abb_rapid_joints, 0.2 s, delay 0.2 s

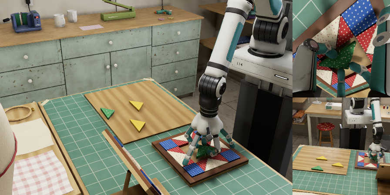R joints -9 38 112 0 30 113, 542 73 44, 0 0 -100, -25 -97 0, 38, tips 0 -27 133, 106 -35 135, 15 22 133, -16 22 132, -100 -32 139. Torso joints 767. Base. Camera 1314 585 727, -61 -64 -47, -73 69 1
MoveAbsJ [-8.5,38.4,111.7,-0.2,29.8,113.3], vmax, fine, tool0;
g_MoveTo 37.6;
Set_thumb [0.0,-26.8,132.5];
Set_index [106.0,-34.6,135.4];
Set_middle [15.5,21.8,132.7];
Set_ring [-15.9,21.7,132.2];
Set_little [-99.8,-32.2,139.1];
Set_torso [767.4];
Set_base [0.0,0.0,0.0];

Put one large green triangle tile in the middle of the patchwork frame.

MoveAbsJ [-8.5,38.8,111.6,-0.2,29.4,113.3], vmax, fine, tool0;
g_MoveTo 33.8;
Set_thumb [0.0,-24.9,131.4];
Set_index [106.4,-34.3,135.3];
Set_middle [13.2,21.0,131.5];
Set_ring [-14.7,20.3,131.8];
Set_little [-101.3,-32.7,138.6];
Set_base [0.1,0.0,0.0];
